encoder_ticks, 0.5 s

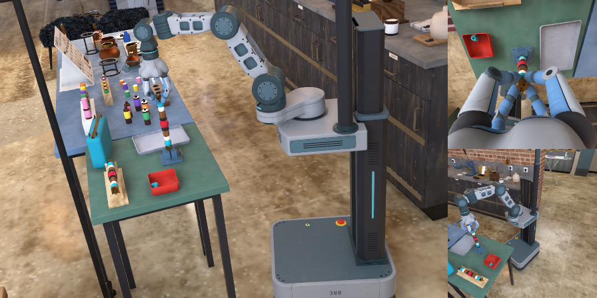R joints -36 43 21 78 1 82 113, 605 47 263, 0 0 -100, -52 -86 0, 20, tips 0 -18 156, 19 0 156, 0 20 157, -19 0 157. Torso joints 564. Base. Camera 173 1872 1013, 10 -87 -47, -99 -5 -12
1639,2535,2282,2930,2057,2981,3338,20,0,-18,156,19,0,156,0,20,157,-19,0,157,564,0,0,2048

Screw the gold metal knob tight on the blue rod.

1639,2534,2281,2927,2058,2984,3343,51,0,-41,157,41,0,157,0,42,157,-42,0,157,564,0,0,2048
